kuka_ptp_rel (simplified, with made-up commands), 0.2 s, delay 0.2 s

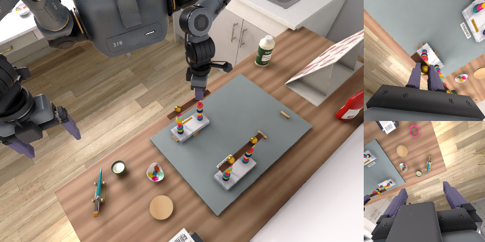R joints 148 -6 142 69 84 67 -127, 530 -313 432, 0 0 -100, 0 -100 0, 94. L joints 133 29 -119 122 -64 28 54, 396 128 205, -1 0 -100, 81 -59 0, 21. Torso joints 649. Base. Camera 892 -130 894, -51 18 -84, 42 91 -6

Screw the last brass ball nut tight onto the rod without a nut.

L: PTP_REL {A1 1.32, A2 -0.77, A3 -1.68, A4 0.04, A5 1.76, A6 0.53, A7 -23.44}
L: GRIP(0.0)
